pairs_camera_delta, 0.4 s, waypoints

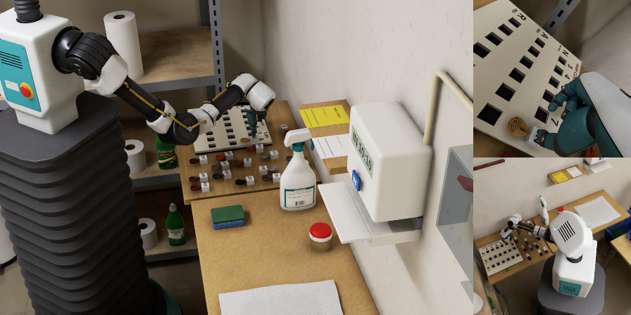R 54 -98 2238, 4 79 62, -15 -60 78, 17, tips 15 24 124, 15 70 126, 7 43 73, -10 40 64, -22 39 59. Base. Camera 2092, -5 -81 -58

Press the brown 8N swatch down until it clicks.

position x=-1 y=+19 z=+6 rotation rx=+0.4 ry=+0.1 rz=-0.2 thumb thumb_x=+0 thumb_y=+0 thumb_z=+0 index index_x=+0 index_y=+0 index_z=+0 middle middle_x=+0 middle_y=+0 middle_z=+1 ring ring_x=+0 ring_y=+0 ring_z=+2 little little_x=+0 little_y=+0 little_z=+0 | base forward=+0 left=+0 turn_left=+0.0
